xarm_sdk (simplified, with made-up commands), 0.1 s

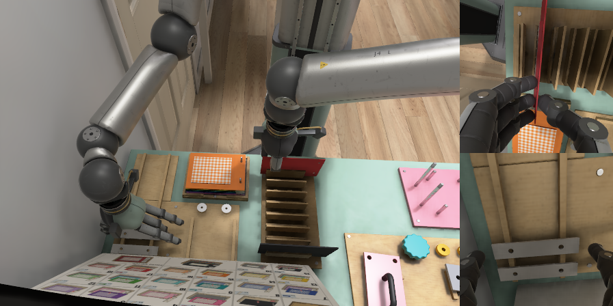R 558 -305 32, 0 2 -100, -20 98 2, 121, tips 0 -71 146, 23 102 129, 0 68 147, -23 103 129. L 326 -29 115, -17 -3 -99, 97 20 -17, 2, tips 0 11 145, 23 -8 147, 0 -9 147, -23 -8 147. Base. Camera 793 0 783, -55 -17 -82, -26 96 -2
right.set_servo_cartesian([558.5, -305.4, 32.2, 178.9, 0.2, -168.5])
right.set_gripper_position(818)
right.move_thumb(0.0, -70.7, 145.7)
right.move_index(23.0, 102.0, 129.4)
right.move_middle(0.0, 68.3, 146.8)
right.move_ring(-23.0, 102.8, 129.0)
left.set_servo_cartesian([326.2, -28.8, 115.4, -170.3, -0.2, 101.6])
left.set_gripper_position(15)
left.move_thumb(0.0, 10.7, 144.6)
left.move_index(23.0, -8.2, 146.9)
left.move_middle(0.0, -9.2, 146.6)
left.move_ring(-23.0, -8.1, 147.1)
base.move(0.0, 0.0, 0.0)

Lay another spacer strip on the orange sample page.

right.set_servo_cartesian([558.1, -305.3, 20.8, 179.0, 0.4, -168.5])
right.set_gripper_position(710)
right.move_thumb(0.0, -61.7, 144.6)
right.move_index(23.0, 102.7, 128.8)
right.move_middle(0.0, 61.5, 146.7)
right.move_ring(-23.0, 102.4, 129.3)
left.set_servo_cartesian([326.2, -28.9, 115.4, -170.2, -0.2, 101.6])
left.set_gripper_position(0)
left.move_thumb(0.0, 8.1, 144.6)
left.move_index(23.0, -4.6, 146.4)
left.move_middle(0.0, -6.0, 146.5)
left.move_ring(-23.0, -5.6, 146.9)
base.move(-0.1, -0.1, 0.0)
